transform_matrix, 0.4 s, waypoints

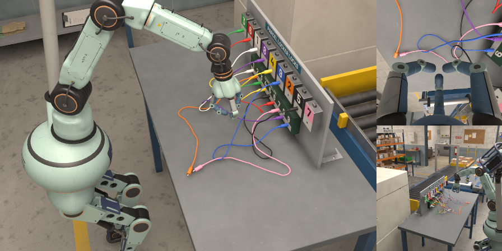R 467 -241 1015, 10 -17 -98, 87 -47 17, 16, tips 0 -16 133, 14 8 133, -14 8 133. Base. Camera 71 -1322 2088, 16 70 -70, 96 -28 -6
matrix: 0.485 0.869 0.099 0.467 0.869 -0.465 -0.170 -0.241 -0.102 0.169 -0.980 1.015; gripper: 0.016; thumb: 0.000 -0.016 0.133; index: 0.014 0.008 0.133; middle: -0.014 0.008 0.133
base: 0.000 0.000 0.000

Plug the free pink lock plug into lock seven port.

matrix: 0.154 0.930 -0.334 0.403 0.977 -0.193 -0.088 -0.287 -0.146 -0.313 -0.938 0.952; middle: -0.015 0.008 0.133
